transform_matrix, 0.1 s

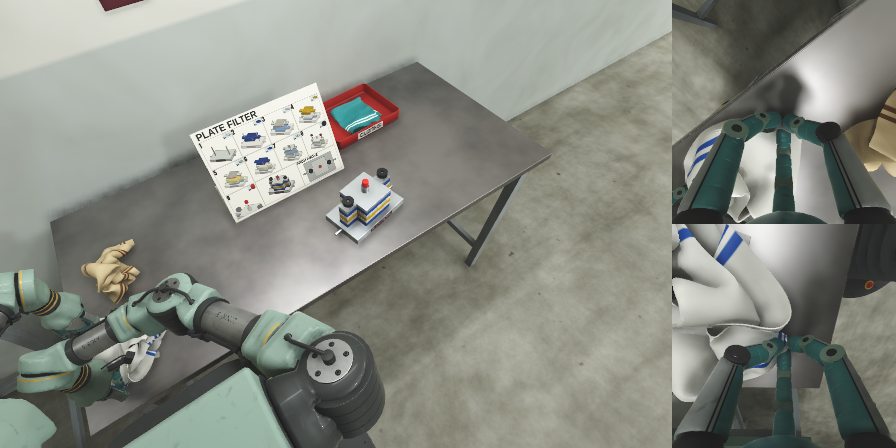R 407 213 15, 1 0 -100, -86 51 -1, 5, tips 0 -9 147, 11 7 147, -9 5 147. L 621 240 15, 0 -1 -100, 99 -11 1, 5, tips 0 8 147, 11 -6 147, -10 -6 147. Base. Camera -36 -182 913, 50 -28 -82, -55 -83 -5
right matrix: -0.511 -0.859 0.009 0.407 -0.859 0.511 -0.003 0.213 -0.002 -0.009 -1.000 0.015; gripper: 0.005; thumb: 0.000 -0.009 0.147; index: 0.011 0.007 0.147; middle: -0.009 0.005 0.147
left matrix: 0.105 0.994 0.005 0.621 0.994 -0.105 -0.008 0.240 -0.007 0.006 -1.000 0.015; gripper: 0.005; thumb: 0.000 0.008 0.147; index: 0.011 -0.006 0.147; middle: -0.010 -0.006 0.147
base: 0.000 0.000 0.000

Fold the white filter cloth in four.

right matrix: -0.511 -0.860 0.004 0.406 -0.860 0.511 -0.003 0.213 0.000 -0.005 -1.000 0.011; gripper: 0.000; thumb: 0.000 -0.010 0.147; index: 0.006 0.003 0.147; middle: -0.004 0.002 0.147
left matrix: 0.105 0.994 0.001 0.620 0.994 -0.105 -0.006 0.242 -0.006 0.001 -1.000 0.010; gripper: 0.000; thumb: 0.000 0.002 0.147; index: 0.006 -0.003 0.147; middle: -0.008 -0.004 0.147
